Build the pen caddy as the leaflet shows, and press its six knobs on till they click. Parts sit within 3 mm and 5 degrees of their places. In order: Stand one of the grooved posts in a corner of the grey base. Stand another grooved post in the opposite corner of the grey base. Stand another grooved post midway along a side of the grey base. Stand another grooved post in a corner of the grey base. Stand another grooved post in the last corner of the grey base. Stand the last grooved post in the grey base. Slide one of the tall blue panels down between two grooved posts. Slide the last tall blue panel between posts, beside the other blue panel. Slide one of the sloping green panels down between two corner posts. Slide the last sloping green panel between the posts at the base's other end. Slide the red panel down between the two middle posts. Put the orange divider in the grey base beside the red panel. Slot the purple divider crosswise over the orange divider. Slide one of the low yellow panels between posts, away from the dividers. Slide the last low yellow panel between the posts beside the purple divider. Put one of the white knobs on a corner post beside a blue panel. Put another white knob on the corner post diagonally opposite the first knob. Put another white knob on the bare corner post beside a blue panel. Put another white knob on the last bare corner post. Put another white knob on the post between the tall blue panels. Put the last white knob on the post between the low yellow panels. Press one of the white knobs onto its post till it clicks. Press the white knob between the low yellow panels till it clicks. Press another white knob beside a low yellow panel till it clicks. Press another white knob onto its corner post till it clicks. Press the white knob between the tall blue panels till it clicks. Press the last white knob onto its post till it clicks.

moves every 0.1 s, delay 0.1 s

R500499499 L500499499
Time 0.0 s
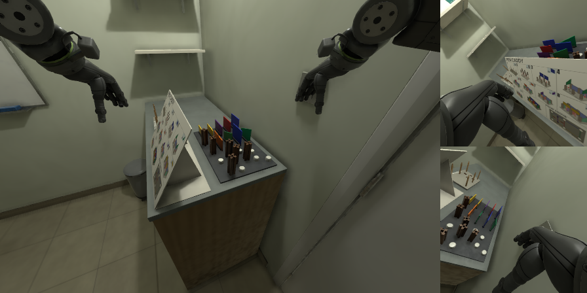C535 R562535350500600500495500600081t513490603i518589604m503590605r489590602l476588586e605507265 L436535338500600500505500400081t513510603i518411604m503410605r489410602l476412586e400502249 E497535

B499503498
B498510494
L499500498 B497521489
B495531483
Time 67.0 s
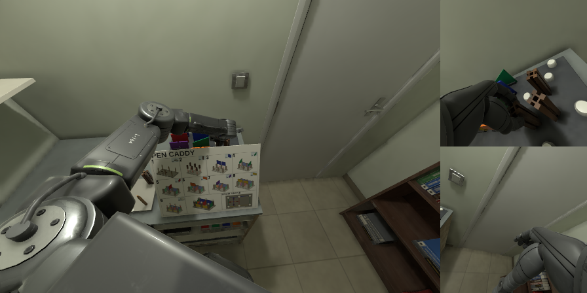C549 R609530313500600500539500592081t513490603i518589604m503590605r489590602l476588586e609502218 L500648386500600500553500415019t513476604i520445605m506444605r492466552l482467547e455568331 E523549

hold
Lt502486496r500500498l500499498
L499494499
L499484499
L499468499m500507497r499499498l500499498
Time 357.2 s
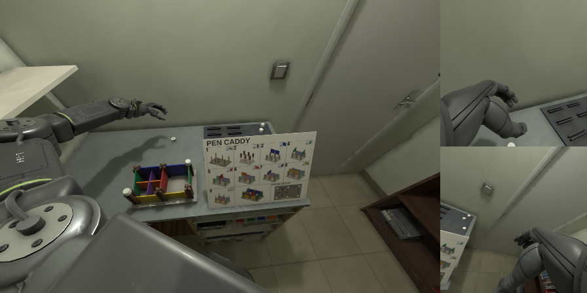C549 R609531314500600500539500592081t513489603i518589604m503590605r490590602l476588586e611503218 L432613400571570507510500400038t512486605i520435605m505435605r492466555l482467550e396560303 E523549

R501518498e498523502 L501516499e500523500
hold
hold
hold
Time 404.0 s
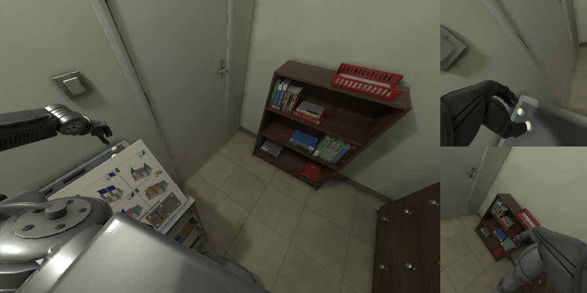C549 R609530313500600500539500592081t513489603i518589604m503590605r490590602l476588586e609502218 L383612359501600500536500407036t513485604i520436606m505436605r492466555l482467550e380539266 E523549

hold
hold
hold
hold
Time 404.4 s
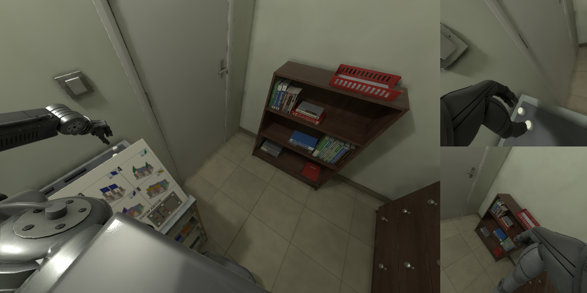C548 R609529314500600500539500592081t513489603i518589604m503590605r490590602l476588586e611502219 L384612360501600501536500407036t513485604i520436606m505436605r492466555l482467550e381540269 E523549

hold
hold
hold
hold
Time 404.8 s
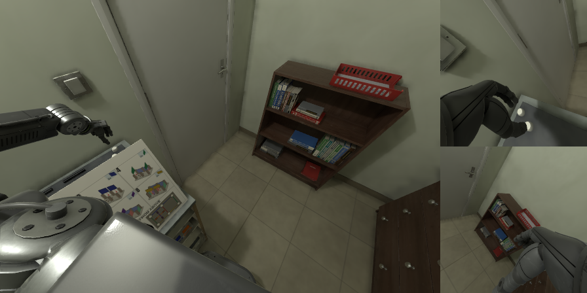C549 R609529314500600500539500592081t513489603i518589604m503590605r490590602l476588586e610502219 L384612359501600500536500407036t513485604i520436606m505436605r492466555l482467550e381540268 E523549

hold
hold
L497503502500497500500
L492508505500493500500
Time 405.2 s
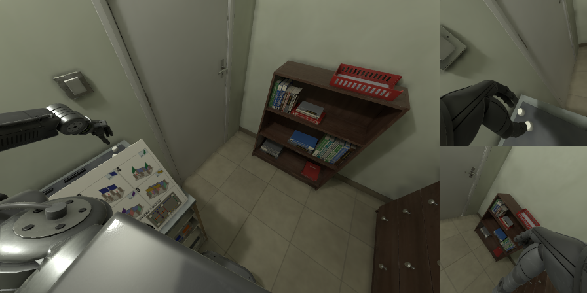C548 R609529314500600500539500592081t513489603i518589604m503590605r490590602l476588586e610502219 L384612360501600500536500407036t513485604i520436606m505436605r492466555l482467550e381540268 E523549

L486515510500487500500
L480520515500482500500
L477524519500479501500
L475526521500477501500
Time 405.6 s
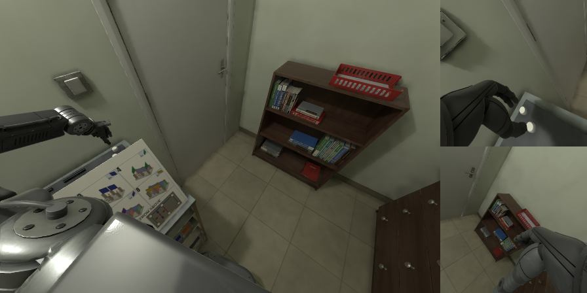C548 R609529314500600500539500592081t513489603i518589604m503590605r490590602l476588586e610502219 L379618364501600500549500413036t513485604i520436606m505436605r492466555l482467550e381543273 E523549

L474527521500476501500
L474528521500476501500
L477530518500479501500
L481532515500482501500
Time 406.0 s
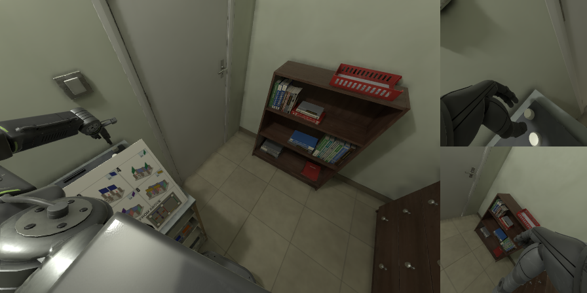C549 R609529314500600500539500592081t513489603i518589604m503590605r490590602l476588586e610502219 L370627371501600500570499429036t513485604i520436606m505436605r492466555l482467550e384550283 E523549

L487530509500488501500
L494526504
L498517500
hold
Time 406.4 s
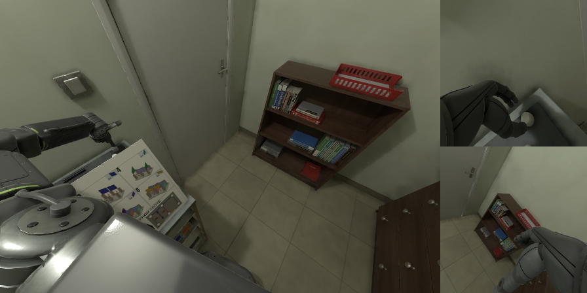C549 R609529314500600500539500592081t513489603i518589604m503590605r490590602l476588586e610502218 L366637374501600500579499438036t513485604i520436606m505436605r492466555l482467550e388557291 E523549

hold
hold
hold
L500504498
L500509497501500501500
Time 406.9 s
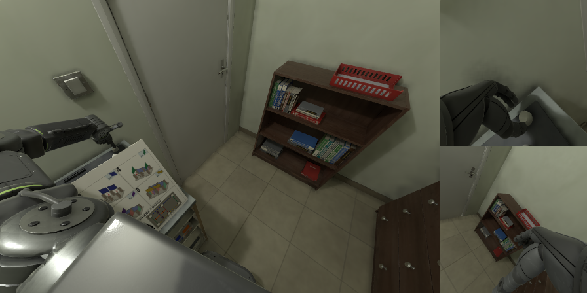C549 R609529314500600500539500592081t513489603i518589604m503590605r490590602l476588586e610502219 L366638374500600500579500439036t513485604i520436606m505436605r492466555l482467550e388558292 E523549

L500514497
L500516497
L500514498
L500511499
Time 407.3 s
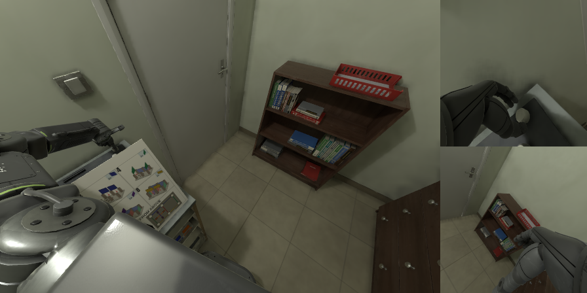C549 R609529314500600500539500592081t513489603i518589604m503590605r490590602l476588586e610502219 L366642374500600500579501439036t513485604i520436606m505436605r492466555l482467550e389560293 E523549

hold
hold
hold
L501499498
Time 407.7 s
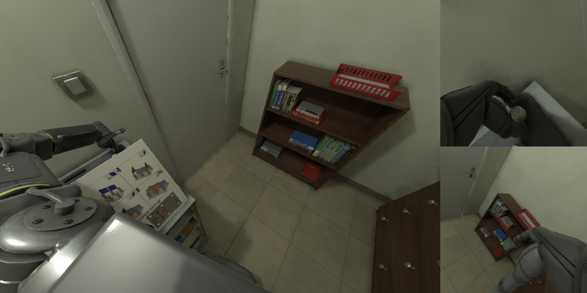C549 R609529314500600500539500592081t513489603i518589604m503590605r490590602l476588586e610502219 L366645374500600501579501439036t513485604i520436606m505436605r492466555l482467550e390561294 E523549

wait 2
Lt500495500i500506500m500505500
L500499499
L500500499t500495500i500506500
Lt500496500i500506500m500505500
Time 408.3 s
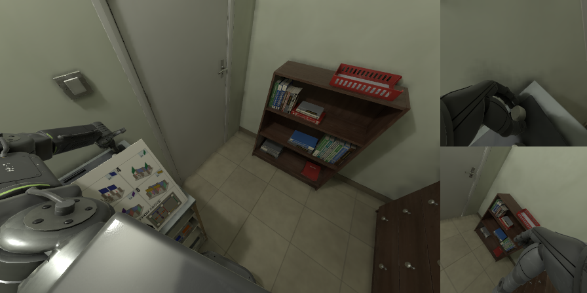C549 R609529314500600500539500592081t513489603i518589604m503590605r490590602l476588586e610502219 L366645374499600501579501439028t513482604i520441606m505440605r492466555l482467550e390561294 E523549

Lt500496500i500506500m500504500
Lt500496500i500506500m500505500
Lt500501500i500502500m500505500
Lt500501500m500505500
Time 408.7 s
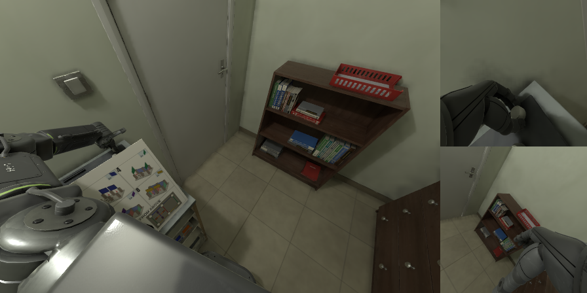C549 R609529314500600500539500592081t513489603i518589604m503590605r490590602l476588586e610502219 L366646374499600501579501439021t513479605i520446606m505445605r492466555l482467550e390562294 E523549

Lt500494499i499504499m500501500
Lt501486497i499507498m500502499r500500498l500500499
Ll501500498
Lt501486497i499507498m500504498r500500497
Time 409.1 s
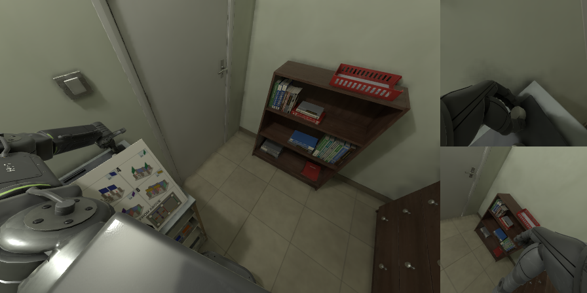C549 R609529314500600500539500592081t513489603i518589604m503590605r490590602l476588586e610502219 L366646374499600501579501439019t513479605i520447606m506446606r492466554l482467549e390562294 E523549

Lt501487496i499508497m499505497l501500498
Lt501486496r500500498l500500498
Lr500500498l500500498
Lt502486496m500505498r500500498l500500498
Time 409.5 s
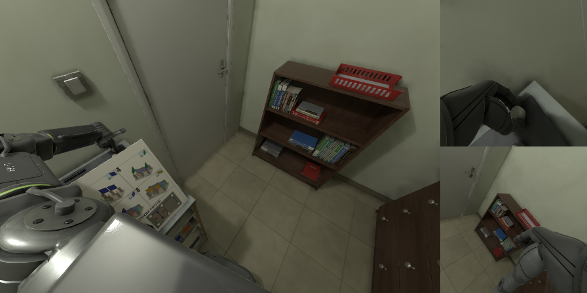C549 R609529314500600500539500592081t513489603i518589604m503590605r490590602l476588586e610502219 L366646374499600501579501439018t512478604i521448605m505446605r492466552l483467547e390562294 E523549

Li498508498r500500498
Lt502485496m500506498r500500498l500500498
L501493498r500500498
L502483498
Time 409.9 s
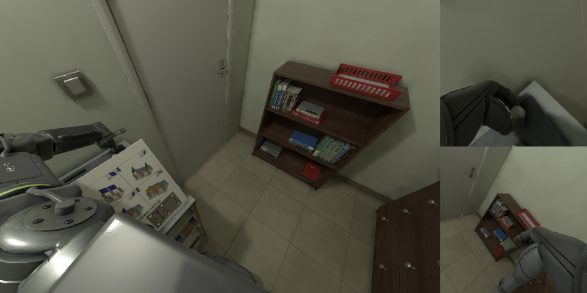C549 R609529314500600500539500592081t513489603i518589604m503590605r490590602l476588586e610502219 L366646374499600500579501439018t512477604i520448606m505446605r492467550l482467545e390562294 E523549

L506469494500501500500
L512456487500502500500i498510497r500499499l500499499
L521449477500504500500
L530446467500506500500t502483495i498511496m500507497
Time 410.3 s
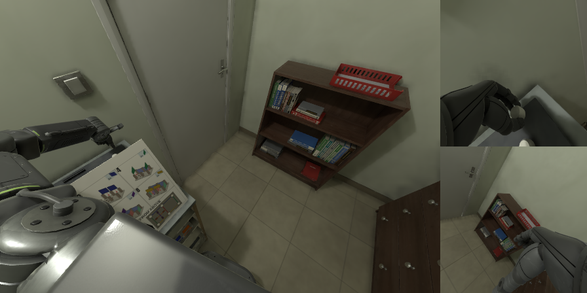C549 R609529314500600500539500592081t513489603i518589604m503590605r490590602l476588586e610502218 L368636371499600500578501438018t512477604i520448606m505446605r492466548l482466544e388557290 E523549

L536447462500507500500r499499499l500499499e485465456
L538450460500507500500e488470456
L534456464499506499500t502482495
L527466470499505499500
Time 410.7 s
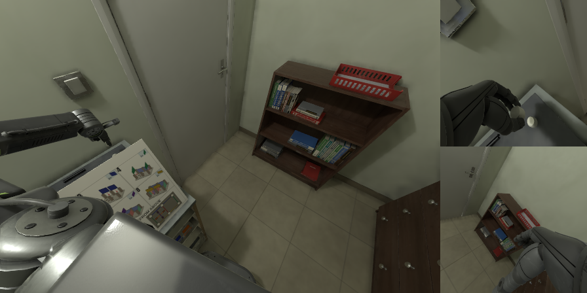C548 R609529314500600500539500592081t513489603i518589604m503590605r490590602l476588586e610502219 L379619360499600501573502432018t512478604i520448606m505446604r491465547l482465543e382546277 E523549

L519477479r500499500
L511488488
hold
hold
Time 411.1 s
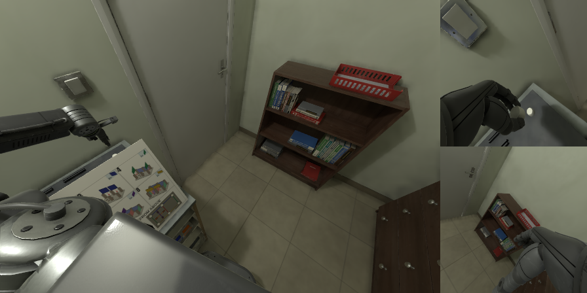C548 R609530314500600500539500592081t513489603i518589604m503590605r490590602l476588586e610502219 L385612354499600501571501430018t512478604i520448606m505446604r491465547l482465543e381541269 E523549

hold
hold
B500500501
B496500507
B489501519
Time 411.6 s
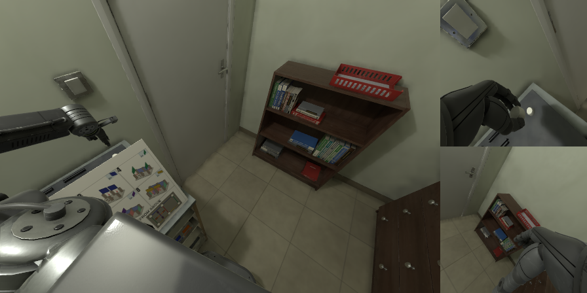C548 R609530314500600500539500592081t513489603i518589604m503590605r490590602l476588586e610502219 L385612354500600500571500430018t512478604i520448606m505446604r491464547l482465543e381540269 E523549

B481502533
B474502546
B468502557
B464502566
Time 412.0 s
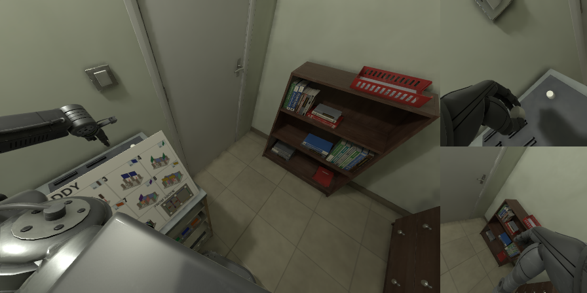C549 R609530313500600500539500592081t513489603i518589604m503590605r490590602l476588586e610502216 L384612353499600500571501430018t512478604i520448606m505446604r491464547l482465543e382540271 E523549

B460503572
B458502575
B458502576
L501498498 B459502574
